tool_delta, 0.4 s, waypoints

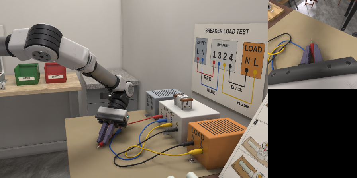R -109 385 774, -30 61 -73, -93 0 38, 11. Camera 401, 0 25 97, 100 1 0

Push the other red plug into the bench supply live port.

R518503444537500471489
